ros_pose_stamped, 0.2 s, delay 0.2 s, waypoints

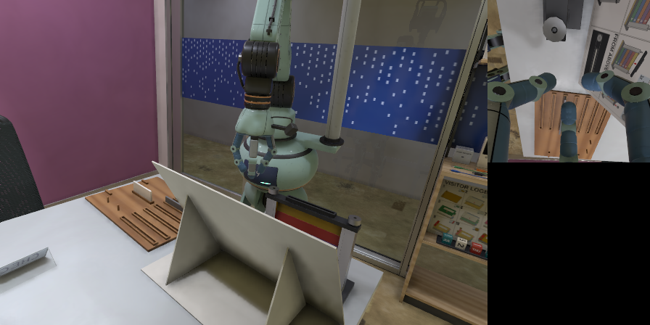R 408 150 235, 0 0 -100, 85 -53 -1, 32, tips 0 -24 147, 21 12 147, -21 12 146. Base. Camera 994 461 491, -82 -47 -34, -52 85 7
pose: {position: {x: 0.4080, y: 0.1500, z: 0.2351}, orientation: {x: -0.874, y: -0.485, z: 0.000, w: 0.003}}
gripper: {position: 0.0318}
thumb: {thumb_x: 0.0000, thumb_y: -0.0237, thumb_z: 0.1467}
index: {index_x: 0.0208, index_y: 0.0119, index_z: 0.1465}
middle: {middle_x: -0.0208, middle_y: 0.0119, middle_z: 0.1464}
base: {forward: 0.0000, left: 0.0000, turn_left: 0.000}

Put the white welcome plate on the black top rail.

pose: {position: {x: 0.4040, y: 0.0531, z: 0.2237}, orientation: {x: -0.854, y: -0.521, z: 0.003, w: 0.001}}
gripper: {position: 0.0327}
thumb: {thumb_x: 0.0000, thumb_y: -0.0239, thumb_z: 0.1468}
index: {index_x: 0.0212, index_y: 0.0121, index_z: 0.1467}
middle: {middle_x: -0.0213, middle_y: 0.0123, middle_z: 0.1465}
base: {forward: -0.0007, left: -0.0004, turn_left: 0.000}
